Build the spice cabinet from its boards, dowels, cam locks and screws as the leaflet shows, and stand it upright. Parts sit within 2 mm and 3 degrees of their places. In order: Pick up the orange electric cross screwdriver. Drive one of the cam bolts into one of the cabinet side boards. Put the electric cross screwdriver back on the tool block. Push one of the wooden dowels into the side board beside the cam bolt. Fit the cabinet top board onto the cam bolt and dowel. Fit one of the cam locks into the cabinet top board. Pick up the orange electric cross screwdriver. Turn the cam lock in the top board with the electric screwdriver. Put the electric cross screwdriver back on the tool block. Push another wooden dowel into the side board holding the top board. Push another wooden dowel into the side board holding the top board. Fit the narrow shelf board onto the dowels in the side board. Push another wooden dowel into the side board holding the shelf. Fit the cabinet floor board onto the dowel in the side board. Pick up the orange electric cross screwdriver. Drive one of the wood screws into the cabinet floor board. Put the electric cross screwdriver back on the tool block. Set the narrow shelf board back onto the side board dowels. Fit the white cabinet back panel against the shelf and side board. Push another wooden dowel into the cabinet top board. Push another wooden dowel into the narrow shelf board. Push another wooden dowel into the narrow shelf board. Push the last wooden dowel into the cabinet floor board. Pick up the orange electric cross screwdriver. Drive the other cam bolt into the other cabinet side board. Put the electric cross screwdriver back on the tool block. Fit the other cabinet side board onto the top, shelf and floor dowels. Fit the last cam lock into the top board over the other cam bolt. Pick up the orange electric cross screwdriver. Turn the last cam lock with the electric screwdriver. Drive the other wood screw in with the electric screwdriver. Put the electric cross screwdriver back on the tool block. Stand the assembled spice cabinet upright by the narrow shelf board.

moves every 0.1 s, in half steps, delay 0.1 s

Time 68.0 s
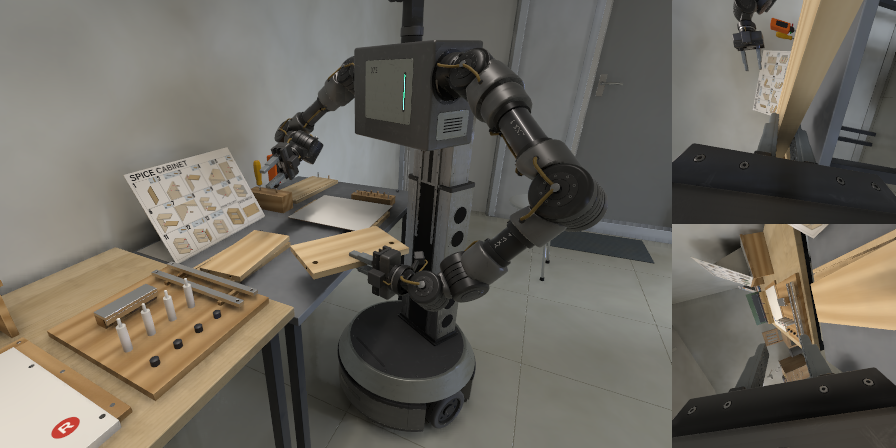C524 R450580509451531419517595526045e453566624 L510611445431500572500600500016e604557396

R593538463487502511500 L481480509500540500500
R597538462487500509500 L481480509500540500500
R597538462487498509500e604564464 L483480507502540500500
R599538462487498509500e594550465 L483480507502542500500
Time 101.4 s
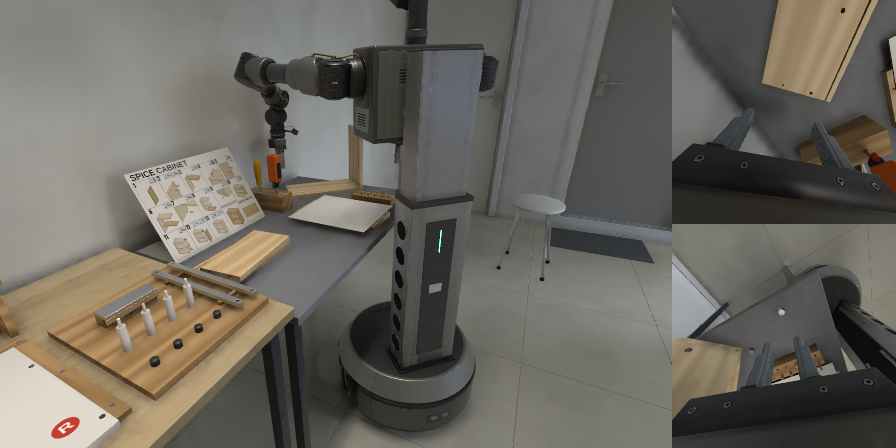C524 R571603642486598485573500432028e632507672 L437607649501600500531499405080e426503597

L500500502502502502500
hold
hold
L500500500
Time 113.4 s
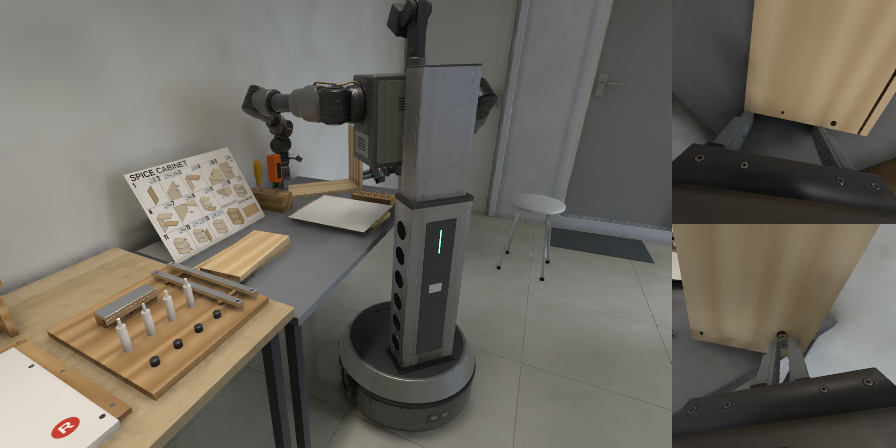C524 R524628679403518483476449582012e627599642 L439635650500600500529500404080e429530600

R475500490 L504498504
R494500496 L502488504500502498500
R516500501 L500474502
R537500507 L494452500
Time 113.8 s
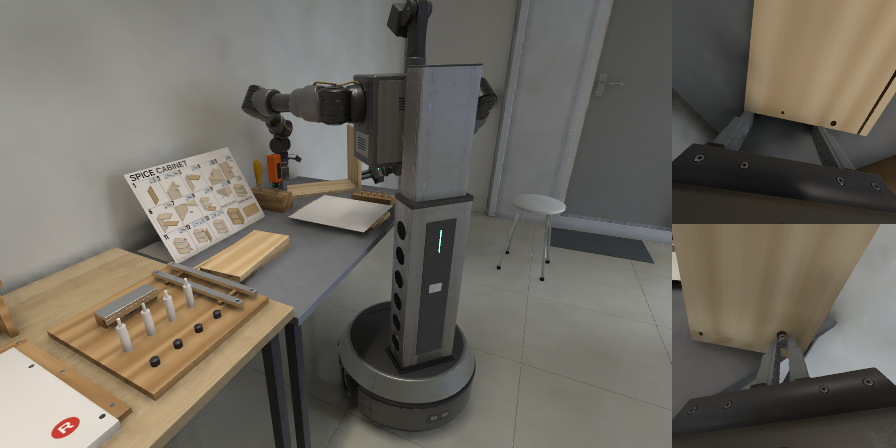C524 R523628678403518483476449582012e626599642 L437635650500600500529500404080e429530600

R551494514506500500500 L490436495502496500500
R562476525530504498500 L491426493510474497500
R569458537556508494500 L497420492518450495500
R575446540569510491500 L499418490521438490500
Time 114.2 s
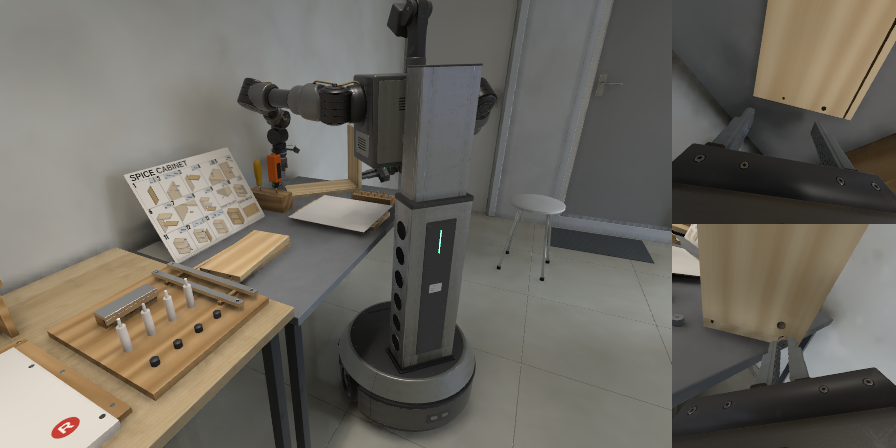C524 R532626681403520485476442578012e634598642 L436623650501600503535502406080e425523595

R575442540571508489500 L501416490523438488500
R577444540571506485500e590472497 L501418492521438486500e464472426
R575446540569504481500 L501418492521438484500e470472428
R577446542569502479500 L502416494521438480500
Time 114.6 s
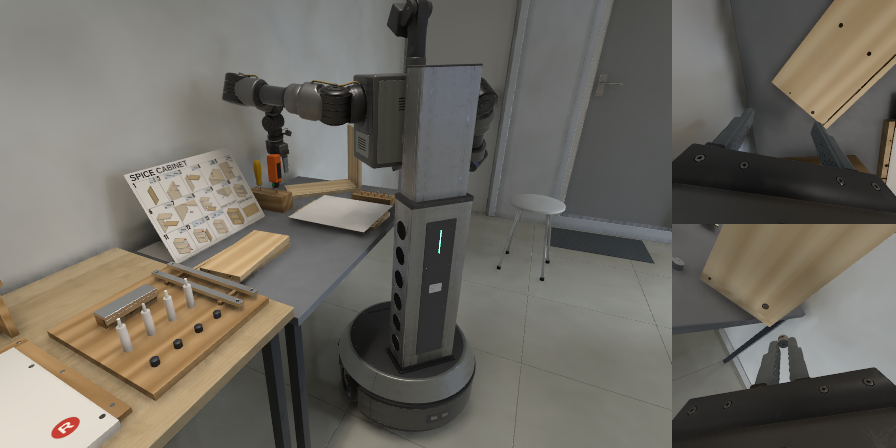C524 R548615690405532504473413542012e653596639 L436606647503598520572511432080e416517579

R577444542568500475500 L501418492520440478500
R577444540568498471500 L499418492520440476500
R577442542566496469500 L499422492520444474500
R577444540564494465500 L502450494513466483500
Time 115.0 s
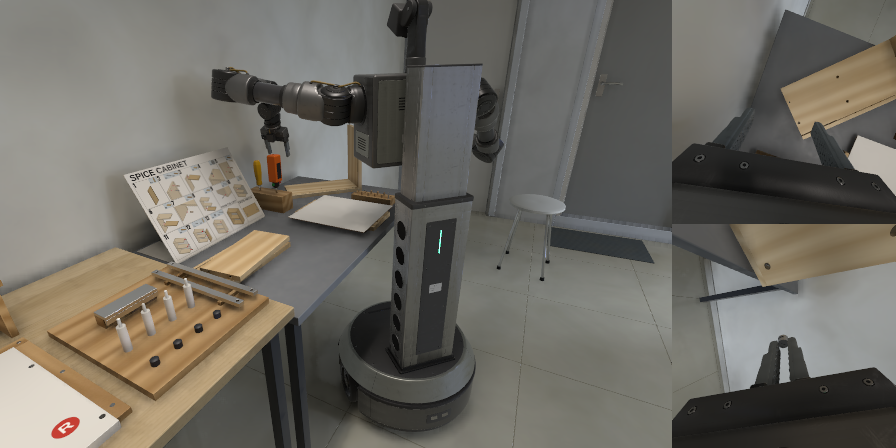C524 R564604698412542523456410497012e668586640 L436588646505593536596506471080e411514565

R577446540561494463500
R579446542559494459500 L500500502500498498500
R579446542557492458500
R579442540557490454500
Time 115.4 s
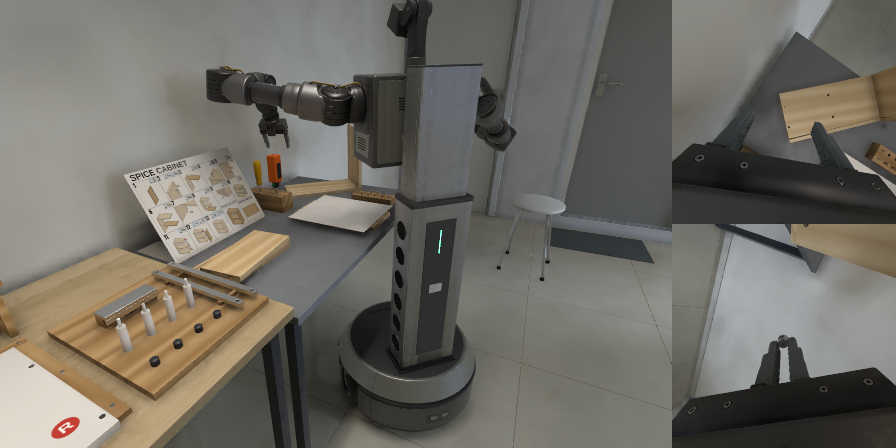C524 R580592707423550540436435459012e679574641 L437582645506590542599500487080e410513560

R579442538552488450500
R579442538550488448500
R577446538546490450500
R548466524528494468500
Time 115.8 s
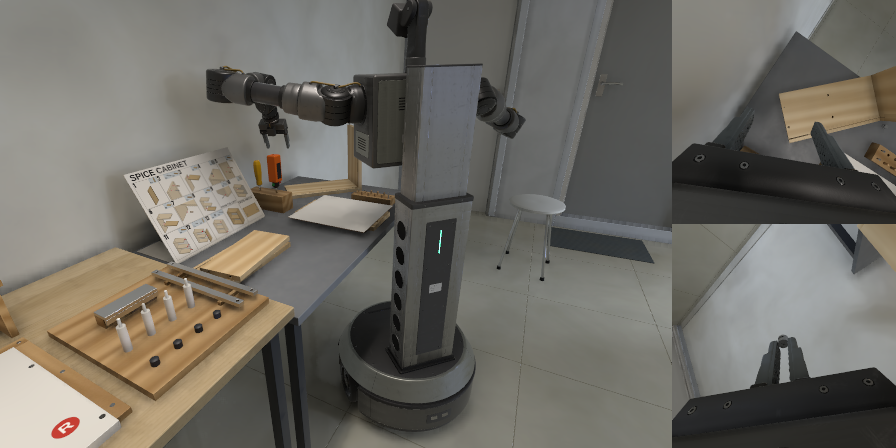C524 R597580715438556555426481436012e687561642 L437582645506590542599499487080e410513560

hold
hold
hold
R500498500 L500498500
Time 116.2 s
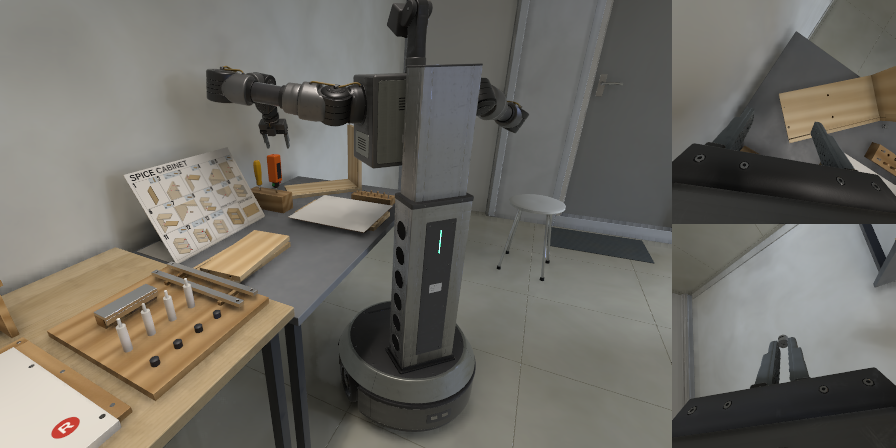C524 R603576718445557560426500432012e689557643 L437582645506590542599499486080e410514560

R502490500e502488500 L500488500e500486500
R502474500e502472500 L500474500e500470500
R500458500e500458500 L500458500e500458500
R500448498e500452502 L500448498e500452500
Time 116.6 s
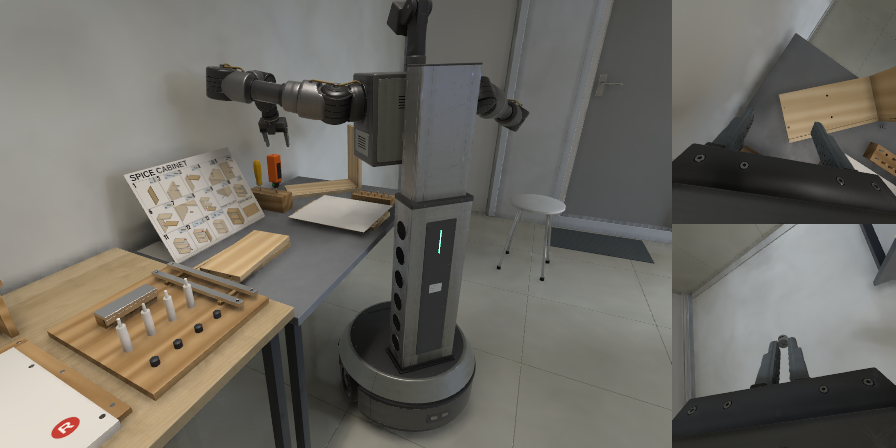C524 R603573718445557560426500433012e689554643 L436579646506590542599500486080e410511560

R500446498e500452502 L500446498e500452500
R500452498e500454502 L500452498e500454500
R500456500e500456500 L500456500e500456500
R500460500e500458500 L500460500e500456502
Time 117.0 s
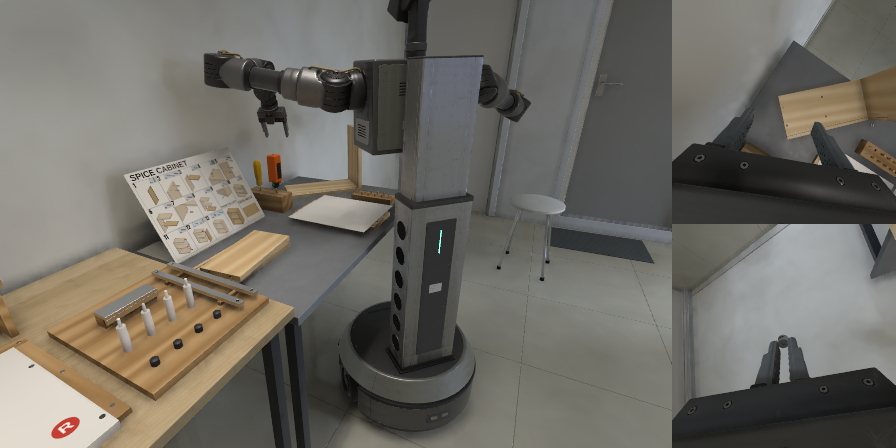C524 R603563718444557560426500433012e689544643 L436569645506590542599500486080e410501559

R500468500e502462496 L500468500e500462502
Le500478502
hold
hold
